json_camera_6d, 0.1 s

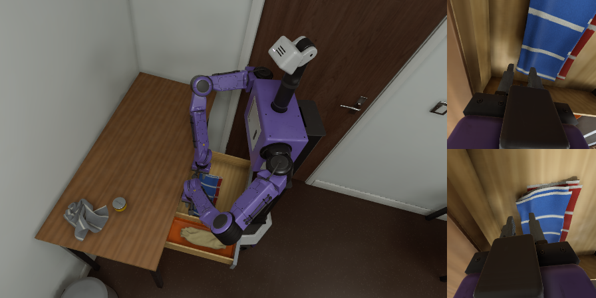R -130 147 1479, -14 56 82, 97 24 0, 31. L -166 292 1375, -13 56 82, 97 24 0, 33. Base. Camera 1365, 14 -56 -82
{"right": {"position": [-0.130, 0.147, 1.479], "rotation": [0.193, -0.796, 0.573, 0.971, 0.238, 0.003], "gripper": 0.031}, "left": {"position": [-0.166, 0.292, 1.375], "rotation": [0.194, -0.795, 0.575, 0.972, 0.236, -0.001], "gripper": 0.033}, "base": [0.000, 0.000, 0.000]}

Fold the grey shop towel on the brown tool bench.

{"right": {"position": [-0.134, 0.139, 1.470], "rotation": [0.192, -0.793, 0.578, 0.972, 0.234, -0.003], "gripper": 0.038}, "left": {"position": [-0.169, 0.284, 1.365], "rotation": [0.194, -0.795, 0.575, 0.972, 0.236, -0.001], "gripper": 0.039}, "base": [0.000, 0.000, 0.000]}
